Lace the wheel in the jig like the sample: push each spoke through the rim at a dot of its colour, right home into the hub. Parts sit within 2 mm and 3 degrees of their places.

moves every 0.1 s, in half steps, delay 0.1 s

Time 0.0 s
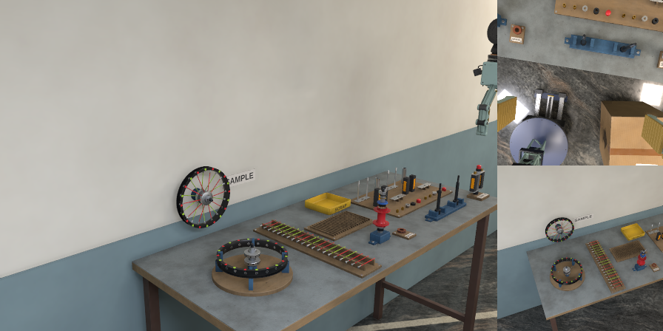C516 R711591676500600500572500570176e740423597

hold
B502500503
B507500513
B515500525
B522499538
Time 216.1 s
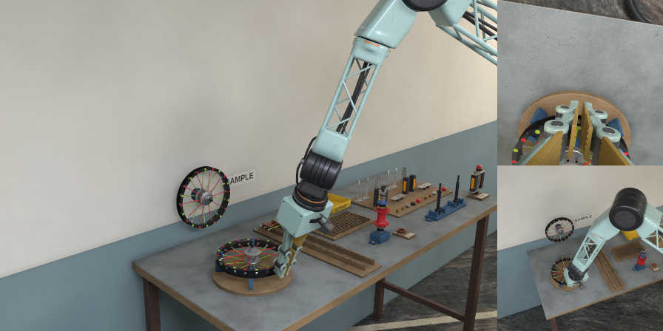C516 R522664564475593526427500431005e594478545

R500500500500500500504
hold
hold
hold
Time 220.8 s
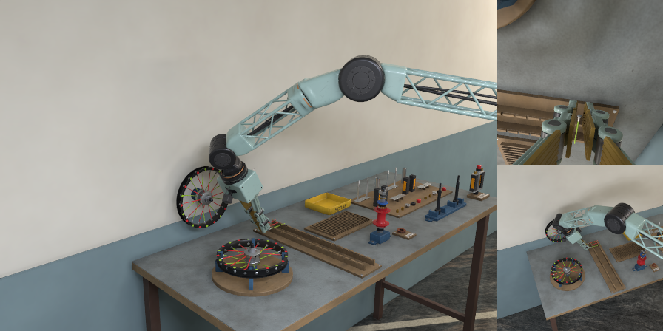C516 R510668651537587534432500573010e577536596

R502520504
R504522505
R507518505
R507512505
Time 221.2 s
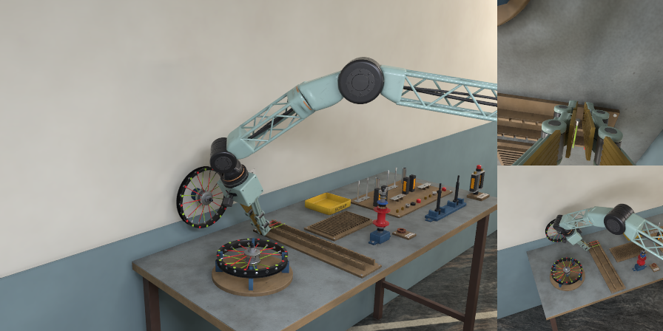C516 R510671652536587534432500573010e577537597

R507506505
R504502505
R504500503
hold
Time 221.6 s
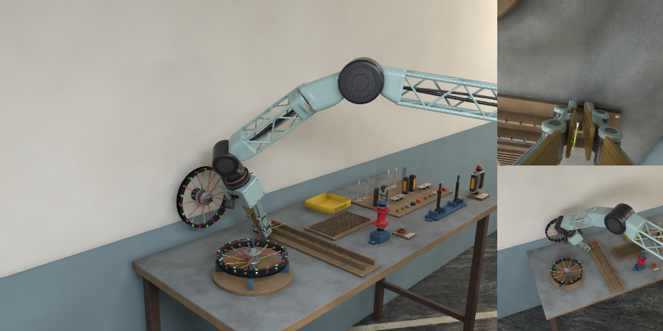C516 R511673653536587534432500573010e577537598

R500500500500500500490
hold
hold
hold
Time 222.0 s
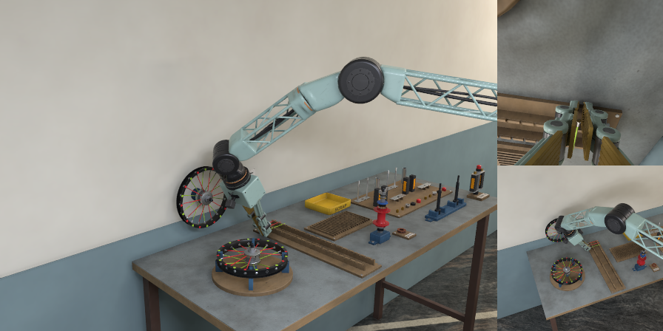C516 R512673654536587534432500573006e577537598

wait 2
R496498495
R488492488
R480478481502500499500
R478466473506496499500
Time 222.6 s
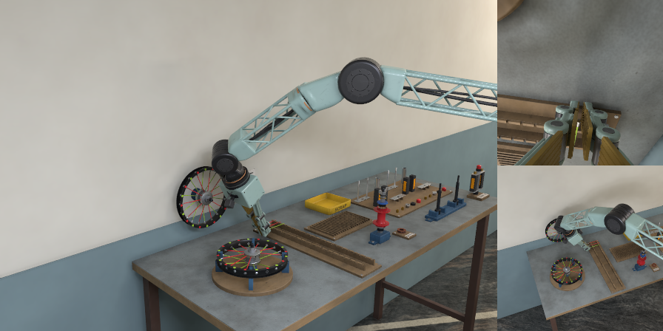C516 R510672652536587534432500573005e577538597

R496464460514484498500
R520472446524472495500
R536480441529462495500
R543484442529456495500
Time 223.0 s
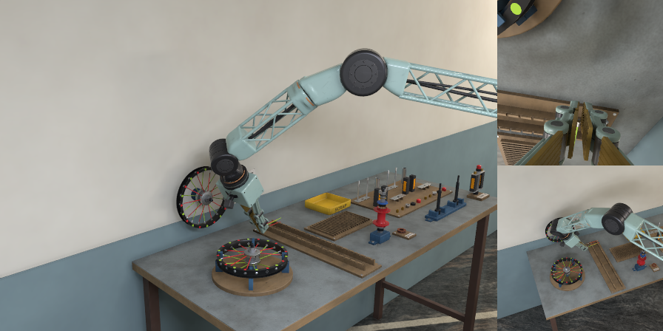C516 R510666644533583546424494565005e576528586

R546488444526454494500
R550488443521452492500
R551492440518450491500
R555492438515450490500
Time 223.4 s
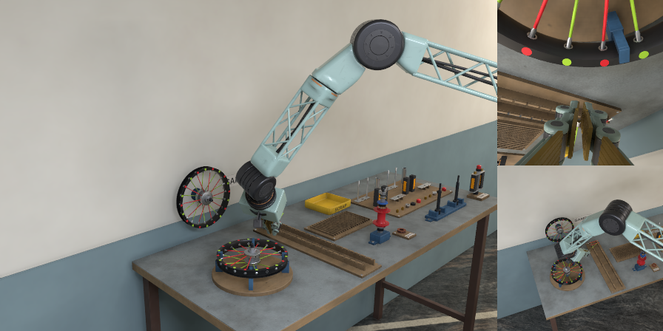C516 R519663632514570570406486532005e579510567

R555494435510448489500
R557494435507448488500
R558496436505448487500
R557498435500446482500
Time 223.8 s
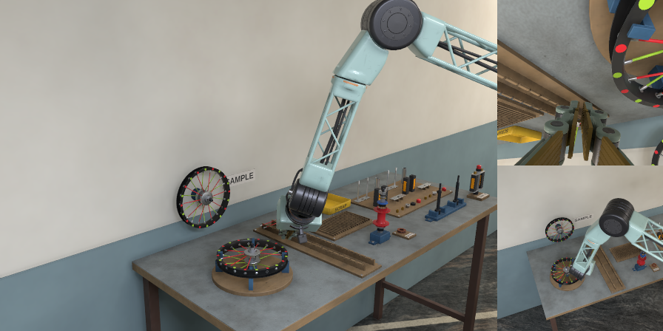C516 R531662618487563577401491490005e583498554

R557496435497444479500
R558496432493442477500
R556498428490438474500
R554500427487434469500
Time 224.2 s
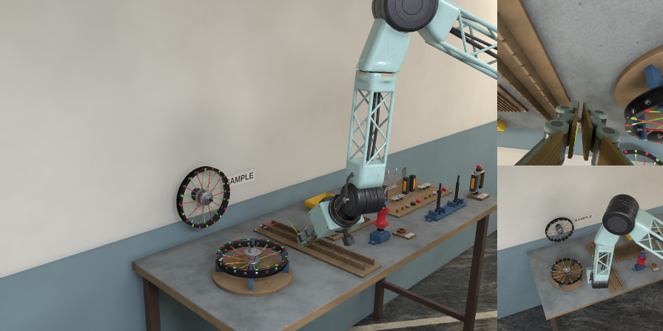C516 R543661603463566565414503449005e589488549

R550500425482430462500
R542498422478426455500
R528496429477432453500
R510496442480442459500
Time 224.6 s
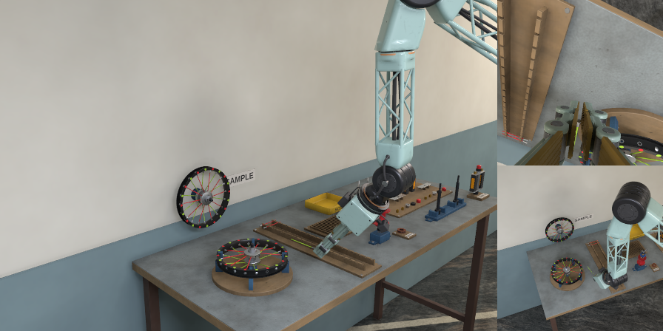C516 R554661586455581538453515413005e597474554

R490498461484462472500
R477496476490482485500
R479496488495494494500
hold
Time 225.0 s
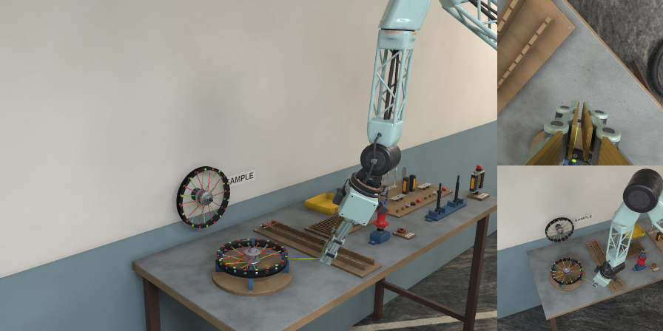C516 R555661576466592518483513402005e603466560

hold
hold
R496500502
R495500503
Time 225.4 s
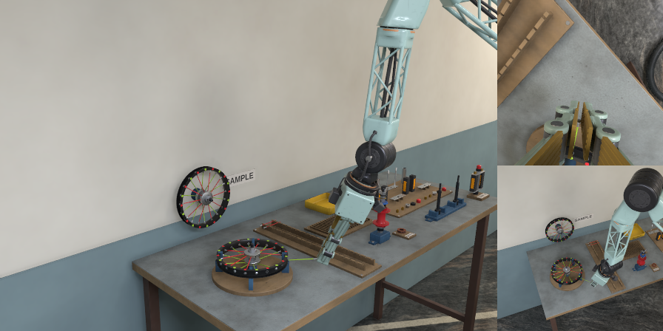C516 R553660576467593517484512402005e603466561

R490500503
R484500503
R476502505
R470504506
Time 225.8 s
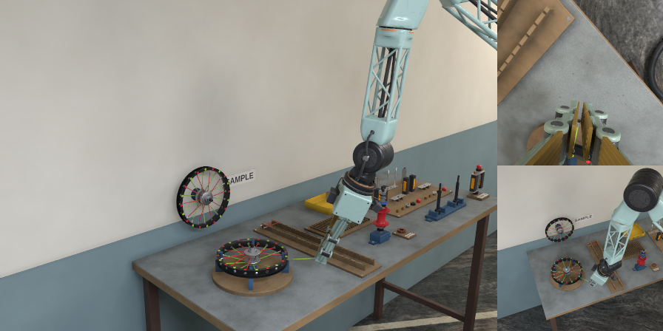C516 R551660576467593517484512402005e603466561

R461506508
R458506509
R458508509
R457506507
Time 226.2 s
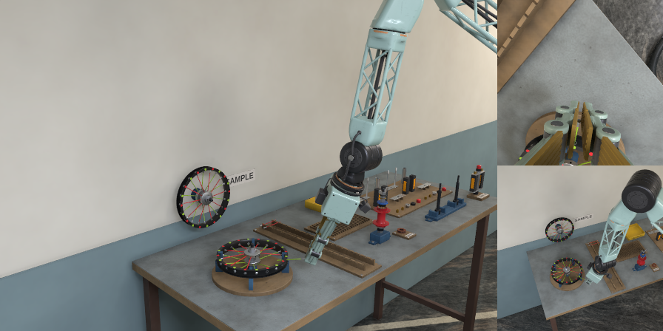C516 R544661578468593517484512402005e601468562

R461504506
R467504505
R476502505
R484502503
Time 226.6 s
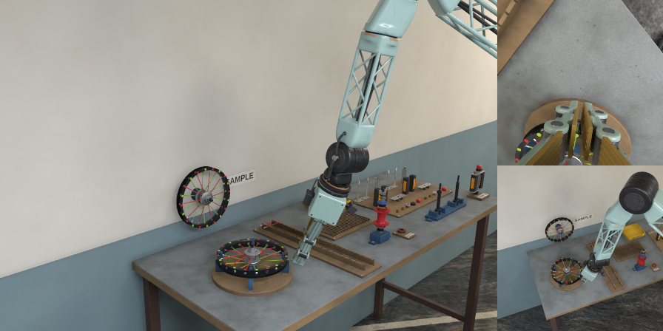C516 R536663580467593517484512402005e599472563

R487500502
R487500502
R490502503
R492502502
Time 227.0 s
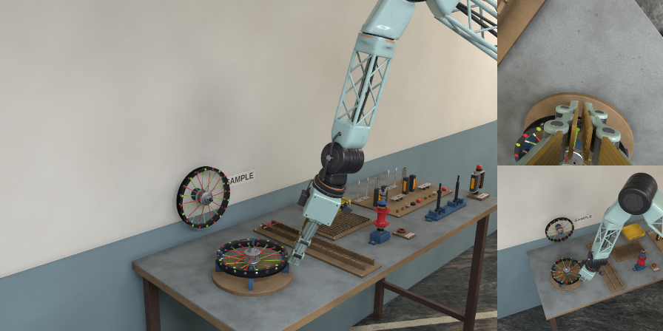C516 R532663580467593517484512402005e598473563

hold
hold
R498500501500498500510
R498500501500498500504
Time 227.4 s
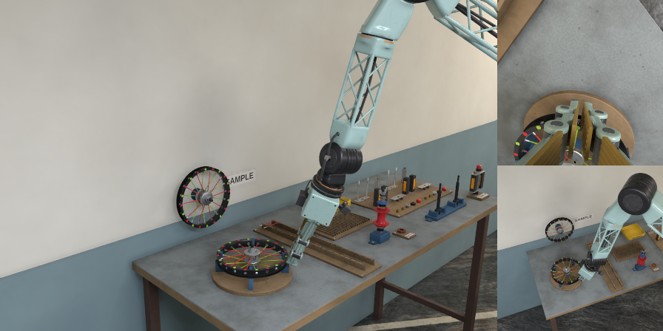C516 R532663580467593517484512402005e598473564

hold
hold
hold
R505498497
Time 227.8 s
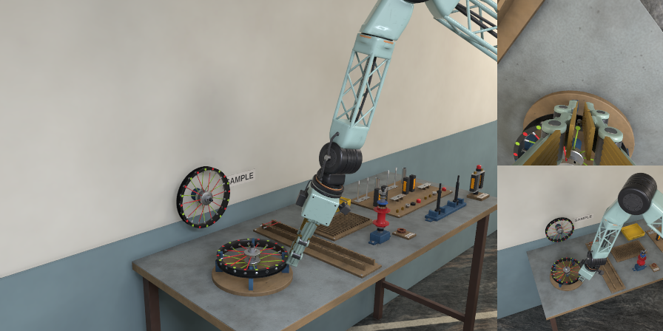C516 R532664580467593517485512402010e598473564

R512498497
R510498497
R504500500
hold
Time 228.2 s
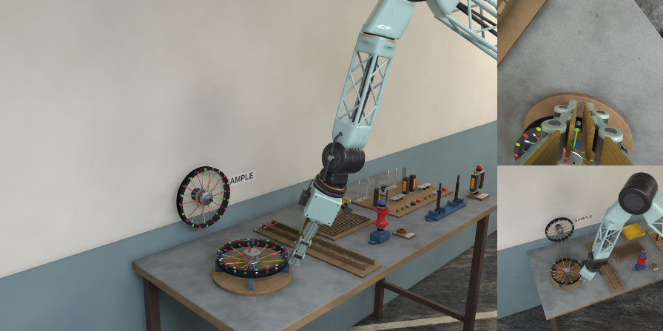C516 R533663580466593517485512402010e598472564

R502500499500500500490
hold
hold
hold
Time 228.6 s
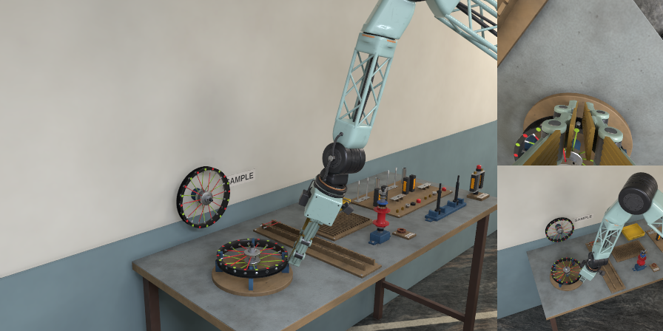C516 R533663580467593517485512402006e598472563

hold
hold
R498500501
R494502501
R488502503
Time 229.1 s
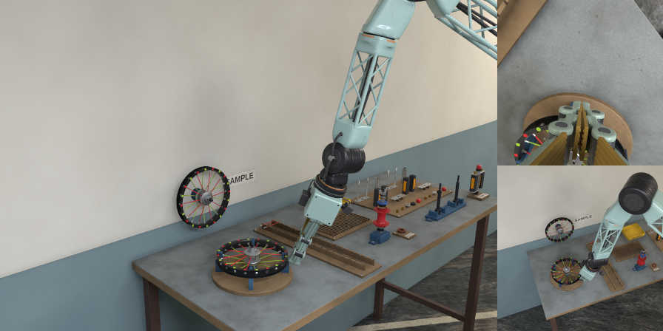C516 R533663580467593517485512402000e598472563

R490502503
R494500501
hold
hold
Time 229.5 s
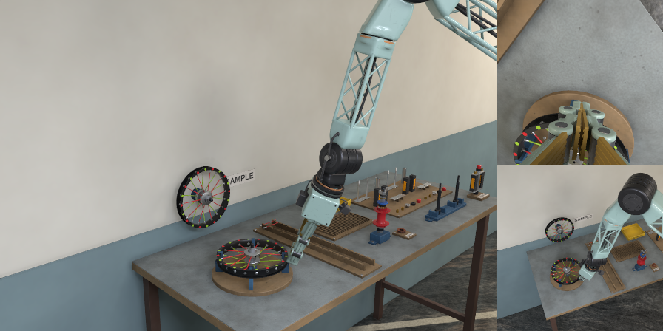C516 R532664580467593517485512402000e598473564

R506492499
R516484501501502502500
R518474523500508504500
R510468548502518508510
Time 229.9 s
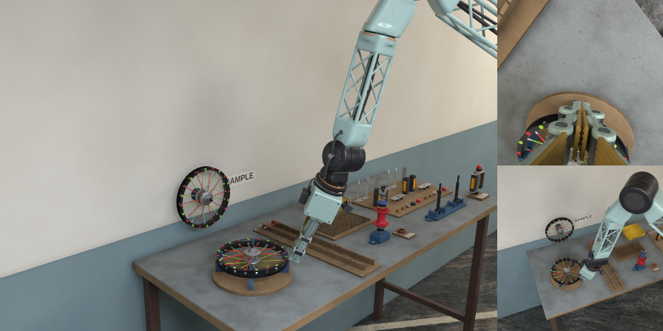C516 R534661581466592517483512402000e599471564

R501470575505542520500
R494476585509564527500
R484486590510578531500
R476492594510584531500
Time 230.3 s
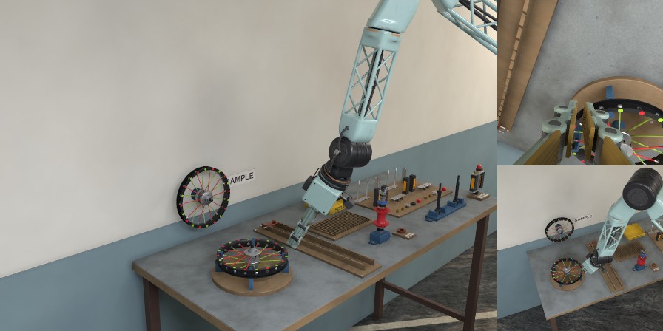C516 R533655597461586532449509414010e601469567

R471500587510580524500
R470506577507572519500
R468506571505568515500
R468508567502564513500
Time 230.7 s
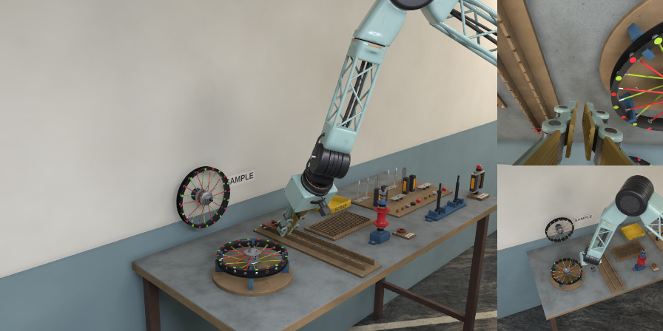C516 R527655615472579554410499455010e595477566

R466510563496560511500
R467512560496558511500
R467512560491556509500
R464514559488554508500
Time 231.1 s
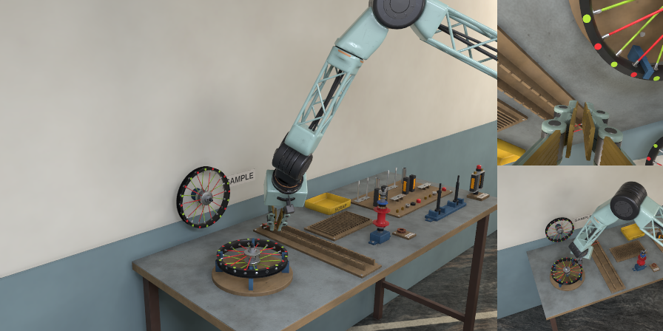C516 R520657629493580559400492500010e589488570

R465514561486554509500
R464516559480554510500
R467518560476554510500
R469522564471552509500
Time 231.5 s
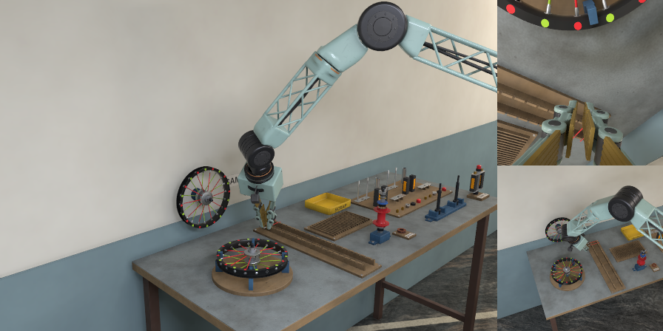C516 R512660641513588546410490543010e585501583

R470528561469550509500
R475526559469540510500
R484526545480524510500
R496518529492510506500
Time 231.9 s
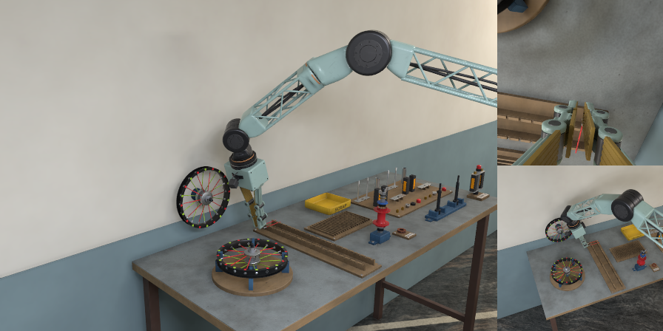C516 R506665654520596520430500572010e583519603

R500510513
hold
hold
hold
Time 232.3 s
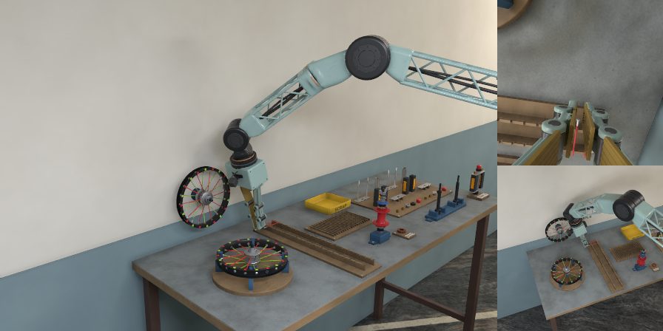C516 R506667656519596518432500573010e584522608

R500510500
R503520501
R504524505
R505518506
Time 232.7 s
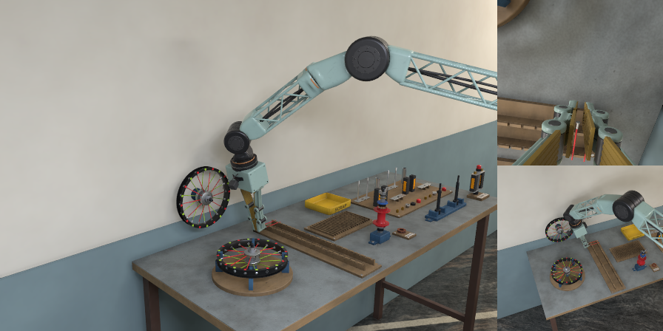C516 R507670657519596518432500573010e584523608

R507510505498500501500
R507506505
R504500505
R502500504
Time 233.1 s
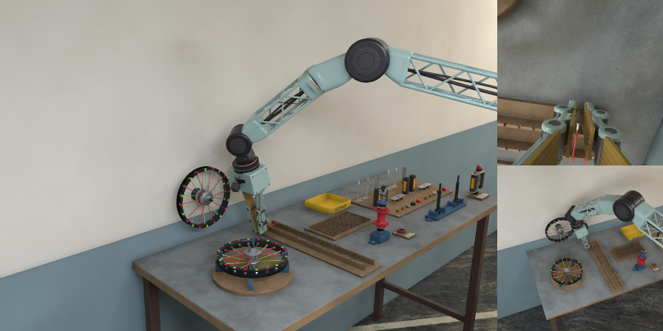C516 R508672658519597518432500573010e584524609

hold
R501500502500500500490
hold
hold
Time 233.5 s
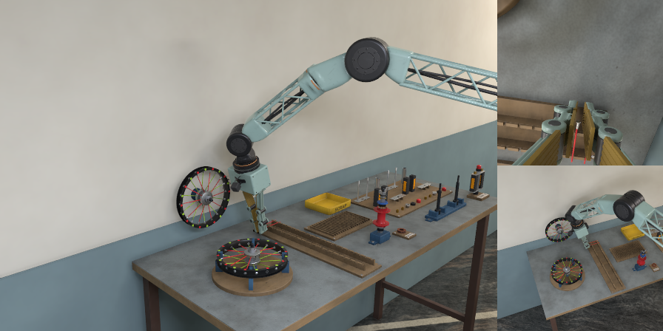C516 R508672658519597518432500573009e584524609

hold
hold
hold
R495498494
R489492487
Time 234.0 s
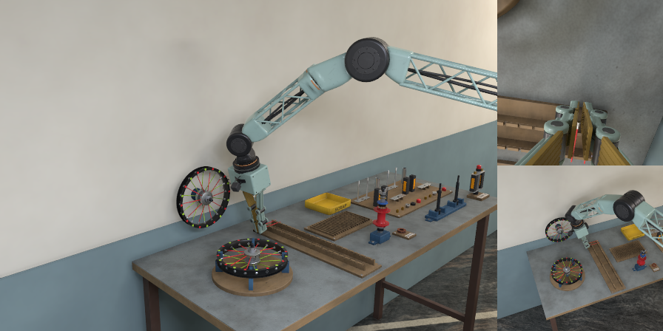C516 R508672658519597518432500573005e584524609

R480478481
R477464471502498499500
R497464448504492498500
R527474427506484499500
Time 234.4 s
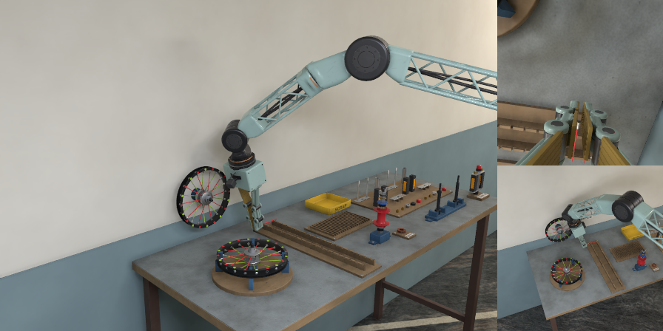C516 R504666653519597518431500572005e583523606

R551480409510476497500
R566482397509470496500
R573488389508468494500
R576492386507468492500
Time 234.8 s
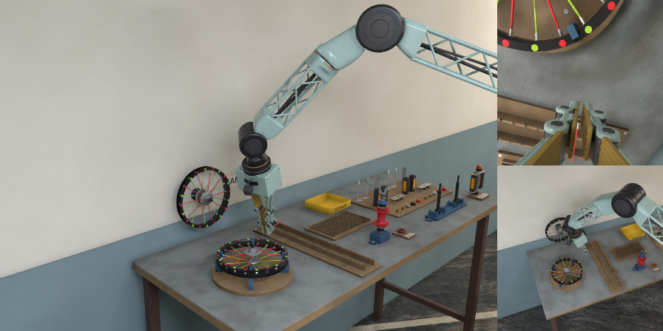C516 R516663632513595529418494557005e586503591

R575494384507468492500
R573496380505468493500
R565498377504468494500
R557500375504468494500
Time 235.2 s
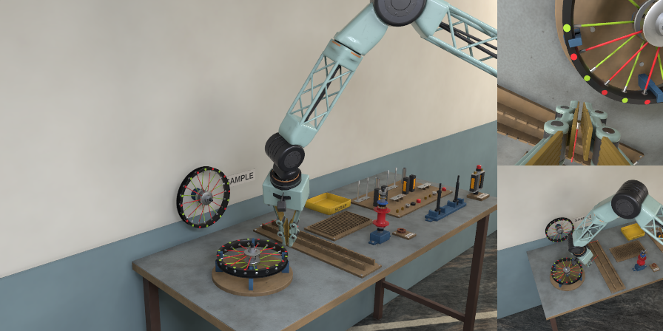C516 R531662607506592538406493533005e590486571

R545504372503468492500
R531506367504466494500
R517510365502464495500
R504514365502464495500
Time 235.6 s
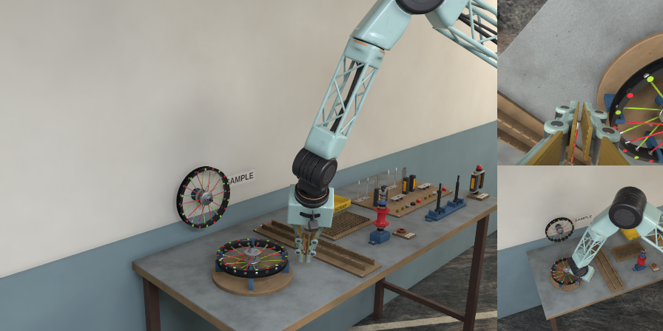C516 R540662578498591542400494507005e593480549

R493514370499464494500
R483514377498464496500
R470514392496464497500
R460516408496464497500
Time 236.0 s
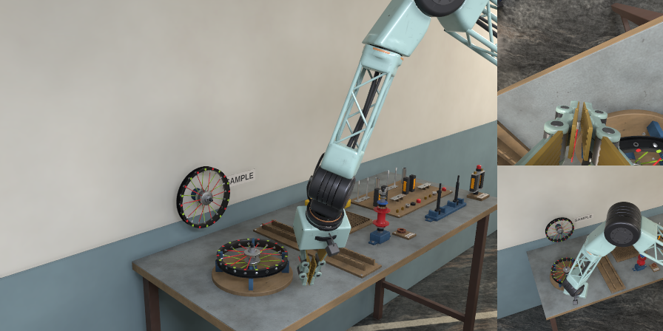C516 R538665551490590542402498480005e595481528

R449514431496466495500
R442510454496472497500
R448508479496482500500
R459506498496490502500
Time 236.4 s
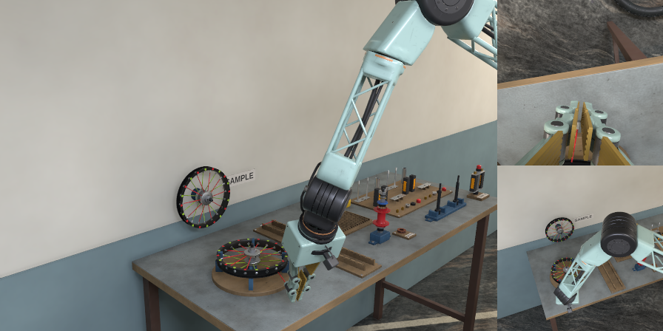C516 R528668537484591538409502459005e594486519

R476502505
hold
hold
hold
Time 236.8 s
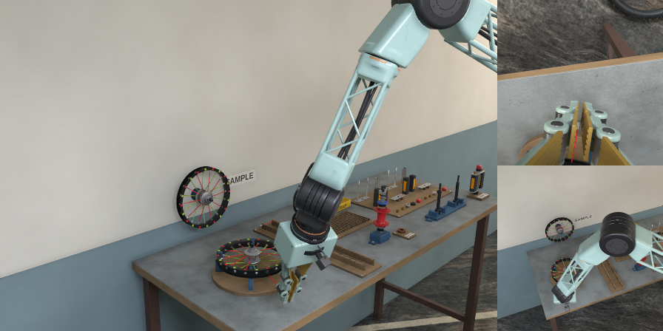C516 R524668538483591537410500457005e593487520

R499496503
R496496506
R495496509
R494496514
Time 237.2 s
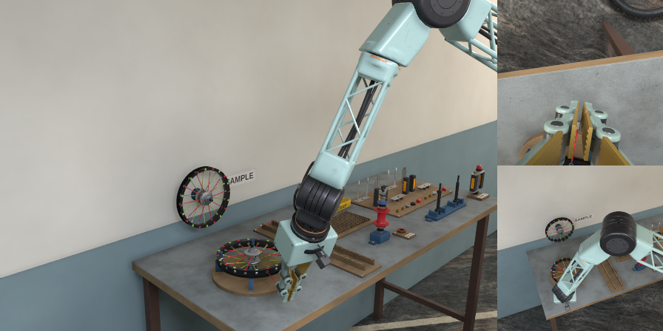C516 R523668538482591537410500457005e593487521

R490496520
R487494528
R483494535
R481492538
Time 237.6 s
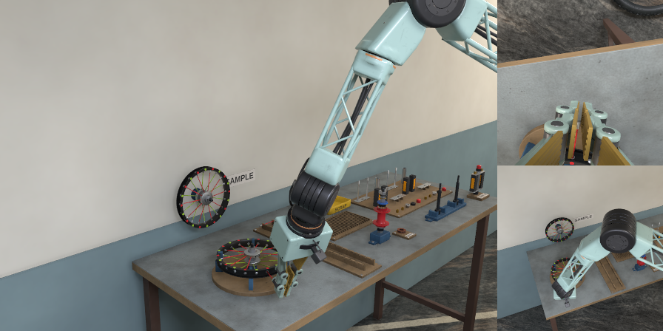C516 R521667544483591537410500457005e592487524

R482494540
R482494540
R483494535
R485494529
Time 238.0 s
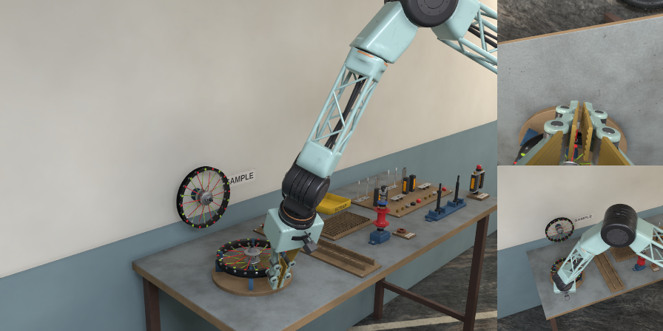C516 R517665552483592536410500457005e591486530

R490496520
R494496514
R494498512
R495498509
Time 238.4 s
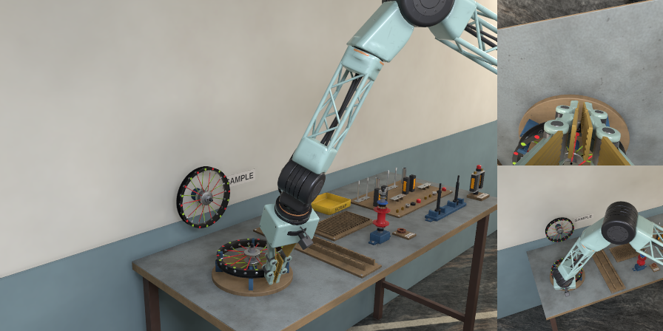C516 R515664556483591537410500457005e591486534

R494498512
R494498512
R495498509
hold
